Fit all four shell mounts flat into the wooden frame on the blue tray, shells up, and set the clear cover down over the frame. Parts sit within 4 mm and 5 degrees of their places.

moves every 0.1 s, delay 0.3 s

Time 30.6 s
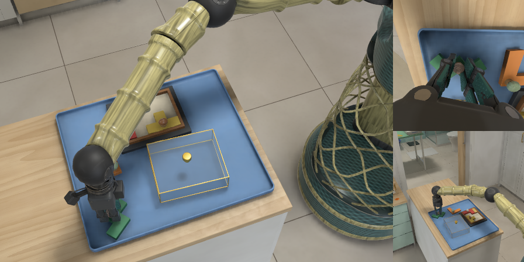C557 R439795380500600500493500600021e506714478

R510461529500472500500
R511469537500465500500
R511480541501462500500
R512490541501460500500
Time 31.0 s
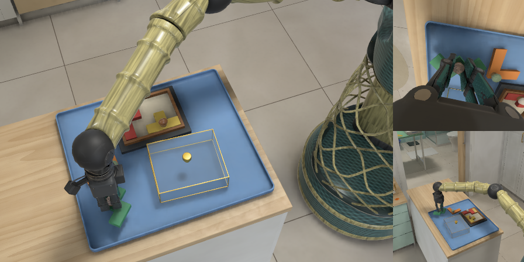C557 R442781387499600500469500595021e504705490

R512495541500459499500
R512498542500460499500
R512499542501460499500
R513500542501460500500
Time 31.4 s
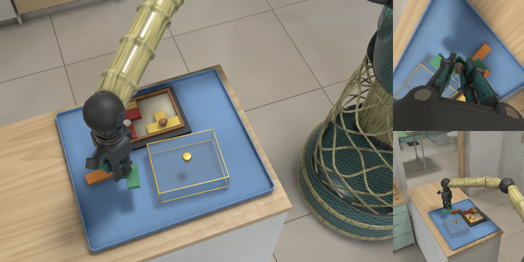C557 R447775407499600499417500555021e500701512

R513500541501460500500
R512500542501459500500
R512500542500459500500
R512502542500460499500
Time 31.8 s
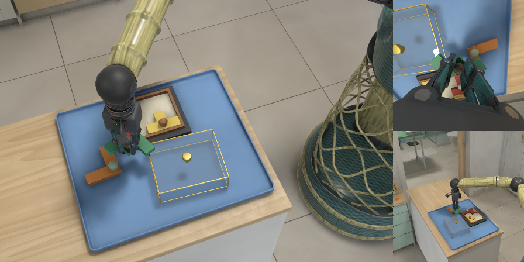C557 R453775425499600500400499498021e499704534

R512503541501460499500
R511506538501463500500
R510508533501467500500
R507510524501476500500
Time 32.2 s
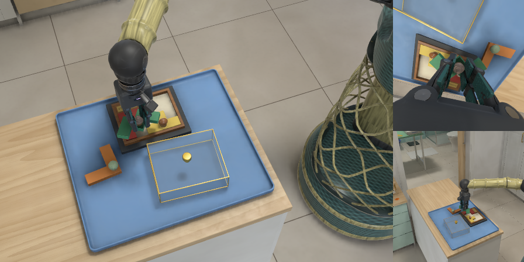C557 R457775441499600499415499447021e500709554

R505510514501486500500
R503506506501494500500
R501501502500498500500
hold
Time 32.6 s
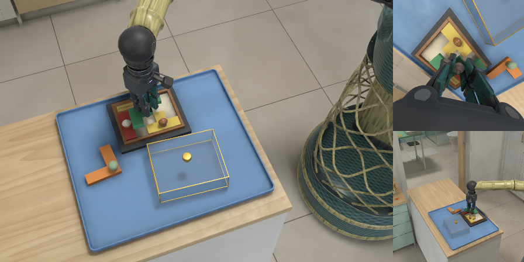C557 R461780452500600500441500419021e502714564

hold
hold
R501504498
R502508497
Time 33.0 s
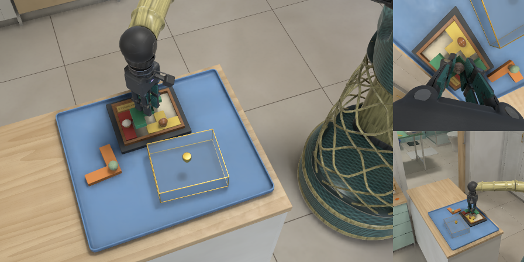C557 R461780452500600500441500419021e502714565

R502511498
R501512500
R501511500
R501508500
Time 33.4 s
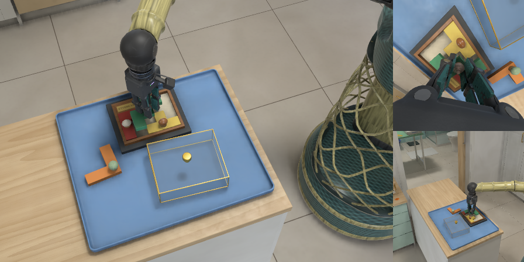C557 R461783451500600500441500419021e502715564

R501504500
R501502500
hold
hold
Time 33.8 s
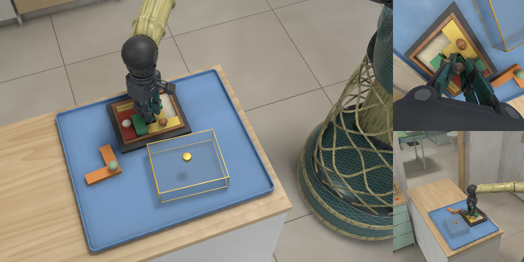C557 R461787451500600500441500419021e502716564

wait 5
R501500500
R501501500
R500503500
R500504499
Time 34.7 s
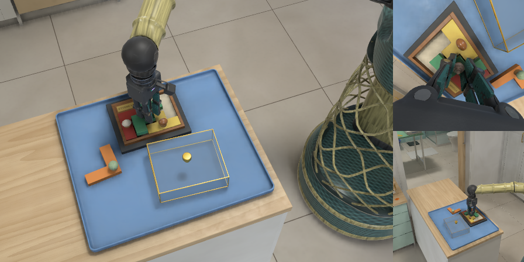C557 R461788452500600500441500419021e502716564

R501505499
R502506499
R501505499
R501504500
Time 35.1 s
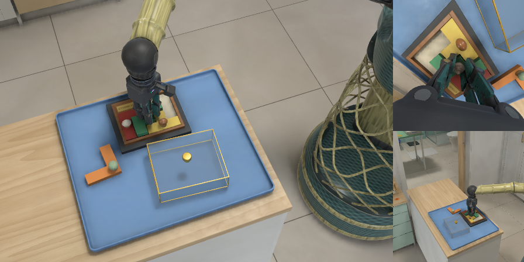C557 R461790451500600500441500419021e501716564

hold
R501500500
hold
hold
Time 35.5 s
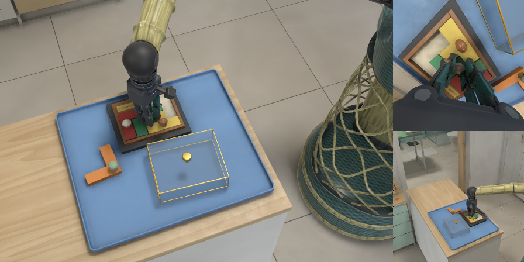C557 R461791451500600500442500419021e501716563

R500500500500500500512
hold
hold
hold
R501491500
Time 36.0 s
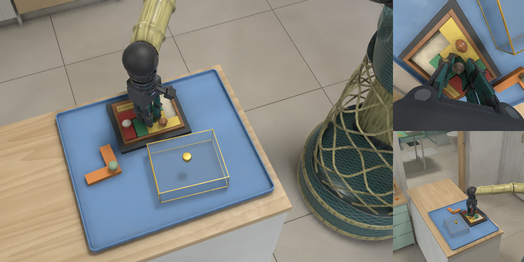C557 R461792451500600500442500419033e501716563

R501478500
R498469492497505504500
R492469480493515511500e501495501
R486477469488524516513
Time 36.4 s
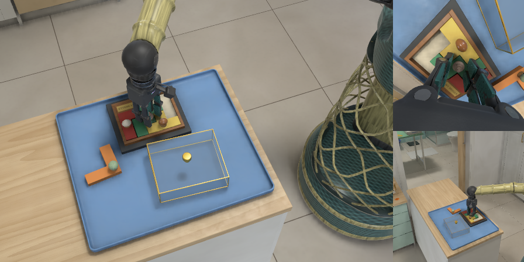C557 R461786451499600500441499419034e501715564

R483488463484529517500
R479495458485532510500
R475499453489534499500
R473502453495533489500
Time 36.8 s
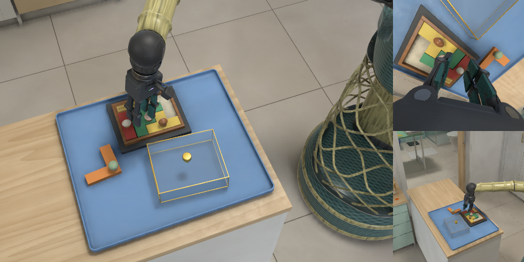C557 R454777438475596487419471449046e501713562

R475505458502529482500
R479507465506524480500e496500425
R485511473506518485500
R490515481505512491500
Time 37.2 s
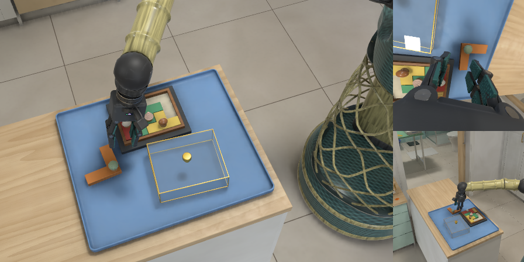C557 R442779419488599493401488493046e498707537

R495511491503506496500
R499507497501502499500
R501504500
hold
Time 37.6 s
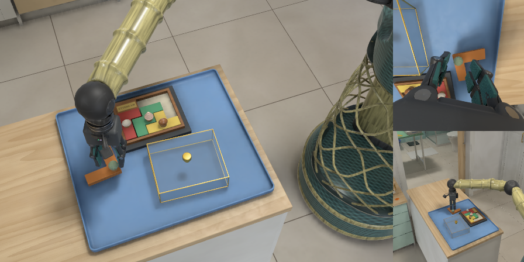C557 R438784413501600500400501508047e497710516

hold
hold
hold
hold
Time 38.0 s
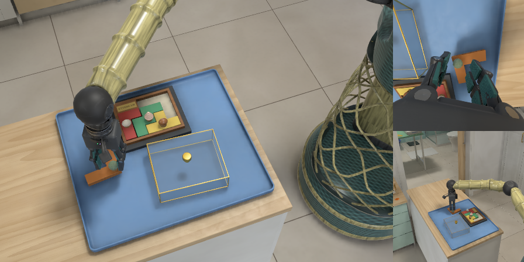C557 R438785412501600500400501508047e497711516

R501509502500501501500
R501518504499501501500
R501521504
R500517502
R501511500
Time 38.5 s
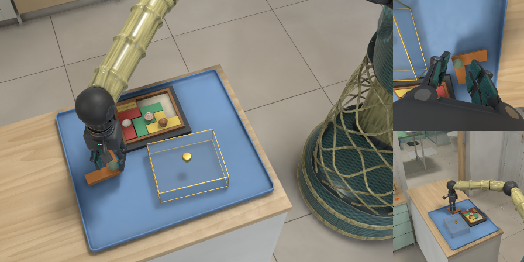C557 R439789413500600500400500509046e497712517

R501506499
hold
hold
R501499500500500500460
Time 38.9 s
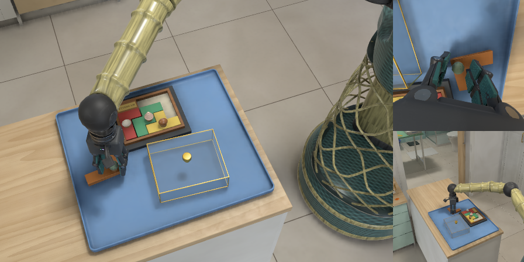C557 R439795414500600499400500509047e497714517

R501499500500500500460
R500499500500500500460
R500499500500500500477
hold
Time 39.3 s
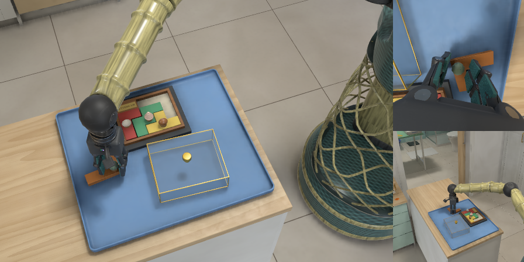C557 R439795414500600499400500509022e497714517

hold
R502486501500499500500
R503473504500497500500
R508461512500492500500
R513457522500485500500
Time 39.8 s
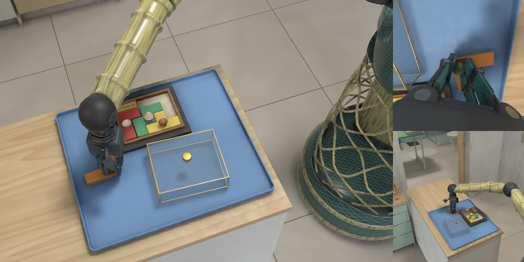C557 R438795414500600500400500509022e497713518

R518462534500476500500
R523473543501469500500
R526486549501466500500
R527494551501464500500
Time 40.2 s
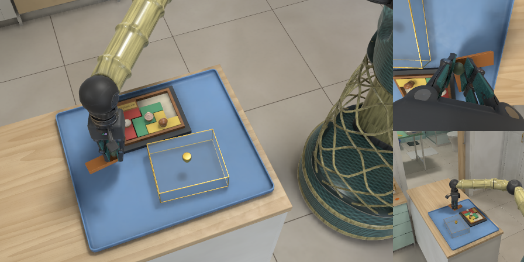C557 R442778421499600499400499491022e498708531

R528498552501463500500
R528500551501463499500
R528503551501463499500
R527507550501463500500
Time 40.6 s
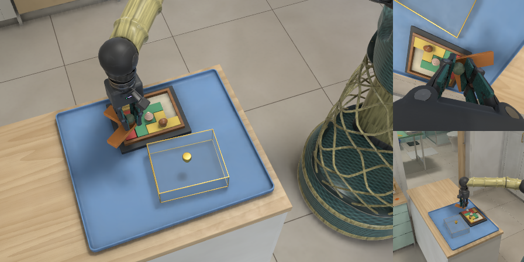C557 R454772442499600499418498443022e500711557

R525515547501466500500
R522522539501472499500
R514525523501483499500
R505523509501493500500
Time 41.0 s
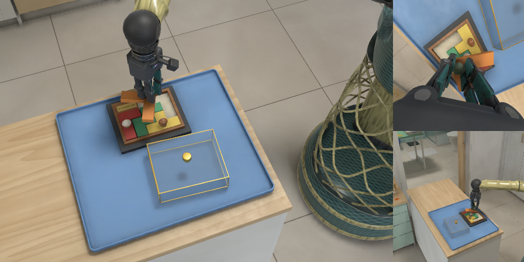C557 R466775463499600499460498408022e507722580

R502517501
R502510500
hold
R501500500
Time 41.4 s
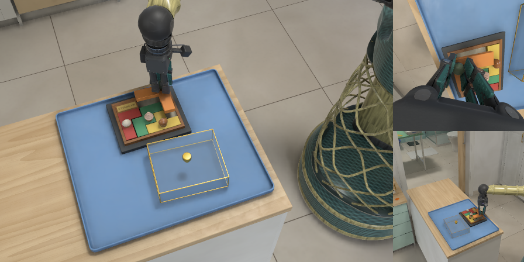C557 R470785472500600500481500402022e509727586

hold
hold
hold
hold
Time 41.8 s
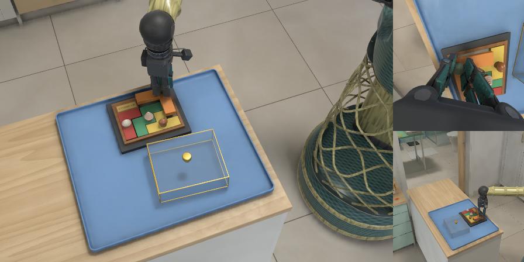C557 R471786472499600500481500402022e509727586

R501499499
hold
hold
hold
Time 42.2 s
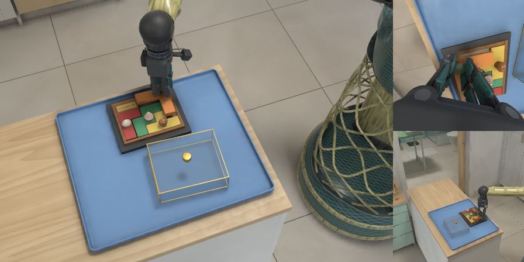C557 R471787472500600500481500402022e509727586

R501500499500498500500
R502501498500496500500
R502502499
hold
R501501500
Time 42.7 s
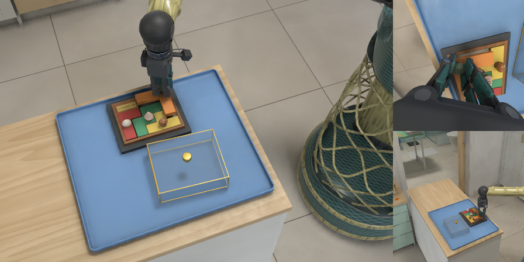C557 R471787472500600500484500401022e509727586

hold
R501502499
R501504500
R500506500
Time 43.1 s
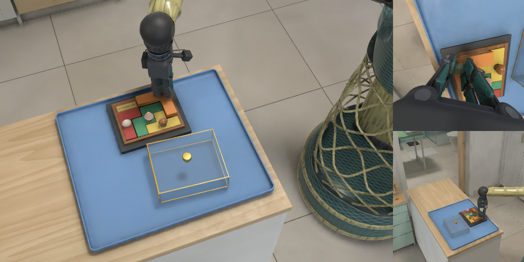C557 R471788472500600500484500401022e509727586

R500506500
R501505500
R501503500
hold
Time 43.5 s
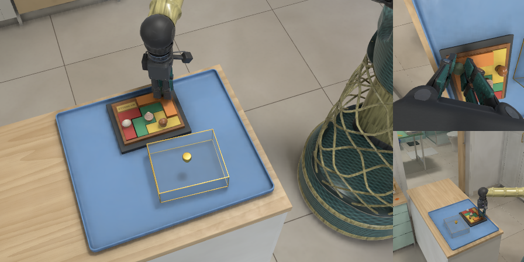C557 R471790472500600500484500401022e509728586

hold
R501500499
hold
hold
R500500500499500500511
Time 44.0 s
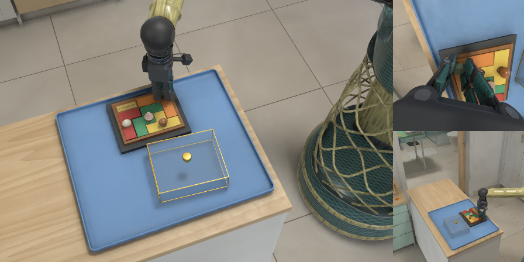C557 R471791472500600500484500401022e509728586

hold
hold
hold
R501497500
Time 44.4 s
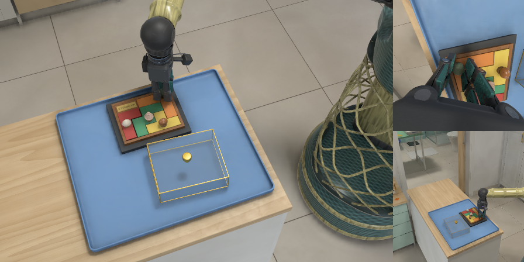C557 R471792472500600499484499401033e509728586

R501486500
R502473498500502501500
R505463490498512504500
R509462481495524507500
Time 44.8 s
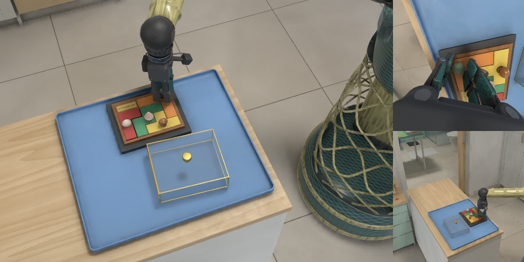C557 R471788472500600499484499401033e509728586

R512471474492531510500
R513482471490535510519
R513490470487536508500e496498490
R512495470486537506500e495497488
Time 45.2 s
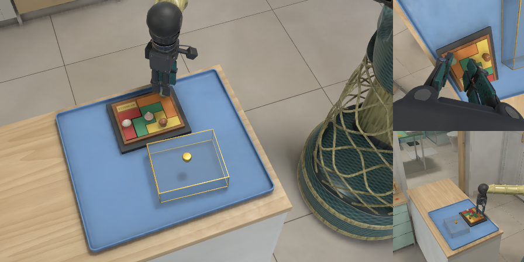C557 R474775465488599494455489411033e508724585

R511499471485537502500
R511499469485537498500
R512499468486537495500
R511499468487537493500
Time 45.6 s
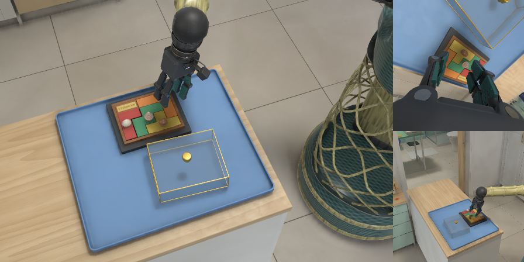C557 R479772450472595485414468459052e506721579

R510500468488537491500
R510499468489537490500
R511499468490538491500
R511499467490538492500e494489467
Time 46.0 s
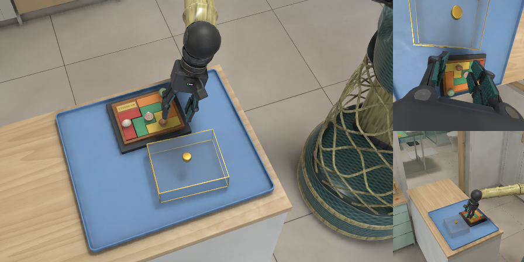C557 R483772435473595482405476518052e503715567

R511499467490537493500e494493467
R510500470490535495500
R509500476492528497500
R507499483494520499500
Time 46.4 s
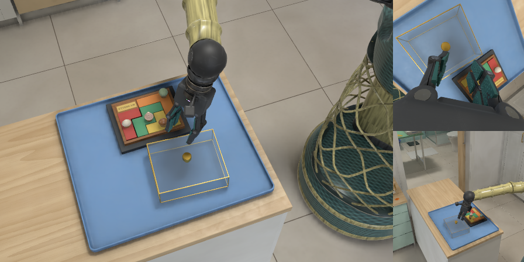C557 R487772423474595483424490564052e500710553

R504498490495513500500
R503500494497507500500
R501500497499503499500
hold
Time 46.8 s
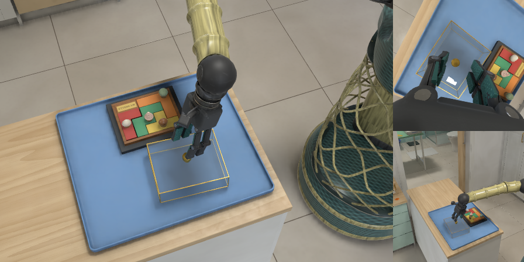C557 R489772415470594483449499586052e499707544

R501499500
hold
hold
hold
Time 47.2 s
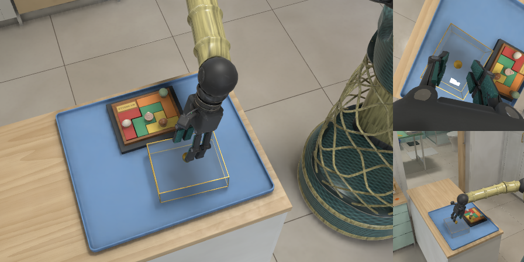C557 R490772414470594483451501587052e499707543

R499510501500500501500
R498520501
R498522501500500501500
R499519500
R500513500
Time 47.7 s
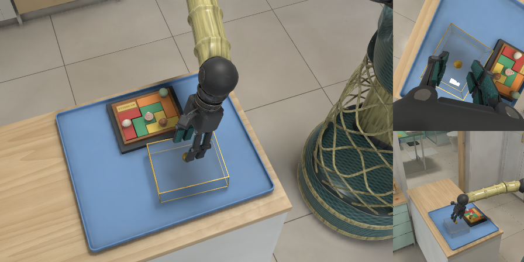C557 R489776414470594483451500587052e498708543

R500506499
hold
hold
R501500500500500500460
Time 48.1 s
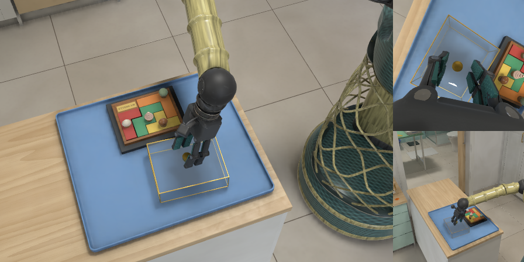C557 R489782414469594483451500587052e498710543

R501500500500500500460
R500500500500500500460
R500499500500500500472
hold
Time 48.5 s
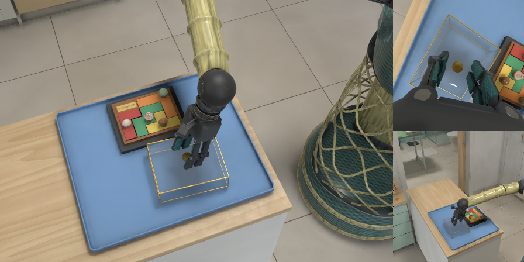C557 R489782414469594483451500587028e498710543

hold
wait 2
R500487501
R499474503
R495461509
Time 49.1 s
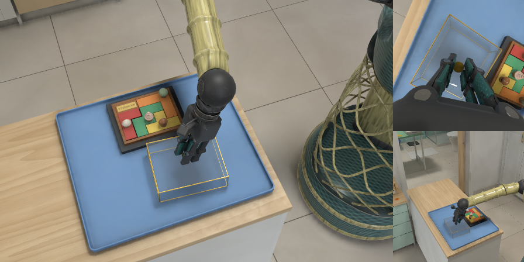C557 R488782414469594483451500587021e498710543

R490456516500499500500
R482461527500498500500e505502531
R475471536500497501500e506509538
R471482542500497501500e507514542
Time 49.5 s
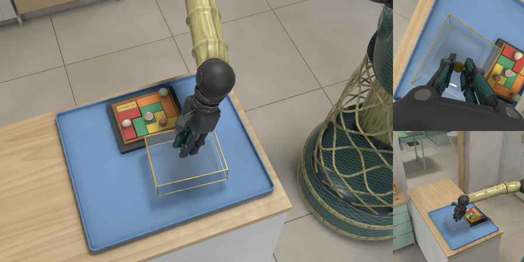C557 R487770417469594483451500587021e499707548

R470491544500497500500e507520541
R469500544500498500500e508523540
R469507543500498500500
R473515539500497501500
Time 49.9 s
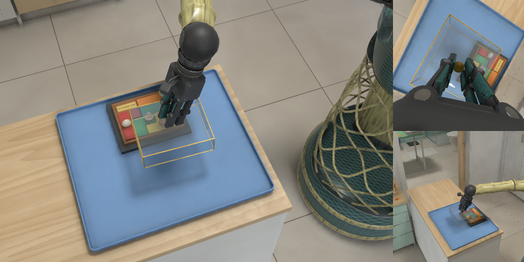C557 R476760433470594481447500585021e503713566

R478521533
R486523521
R494519509
R499513502501499500500
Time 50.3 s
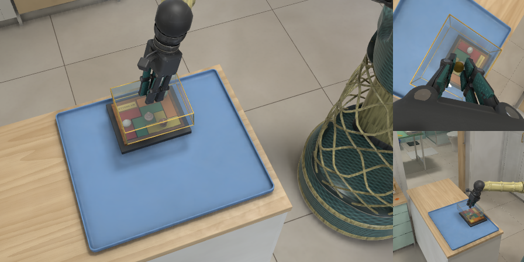C557 R463765452471593480444500583021e507723581

R502508500
R503503499500500500500
R502499499
hold
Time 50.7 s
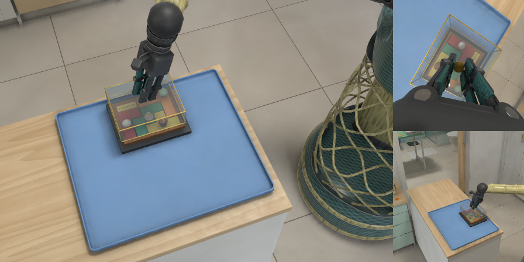C557 R460773456471594480443500582021e508725583

hold
hold
hold
hold
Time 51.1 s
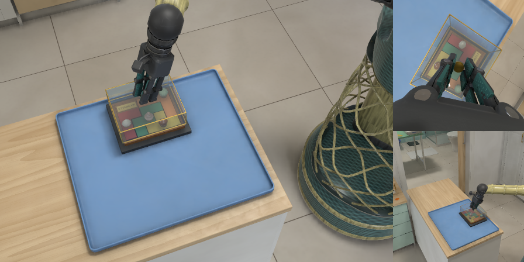C557 R460773456471594480443500582021e508725583

hold
hold
hold
hold
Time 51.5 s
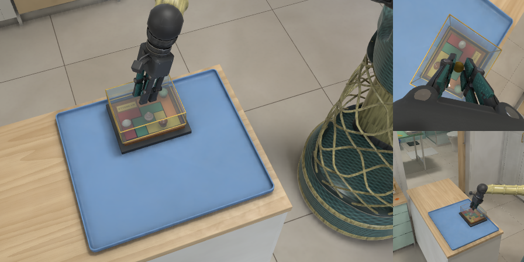C557 R460774456471594480443500582021e508725584

hold
R501498500
hold
hold
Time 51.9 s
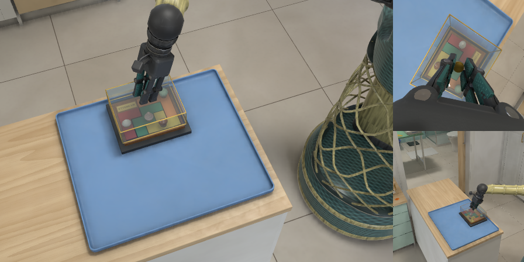C557 R460773456471594480443500582021e508725584

hold
R502502500
R502505499
R502504499
R501502499
R501502500
R501504500
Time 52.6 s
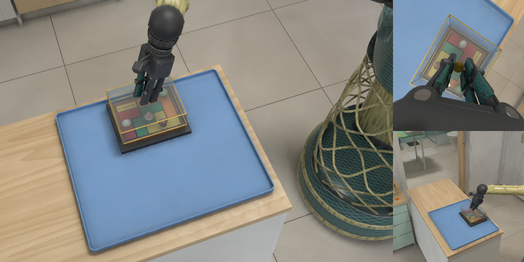C557 R461775456471594480443500582021e508725583

R501505500
R501505500
R501503500
R501502500
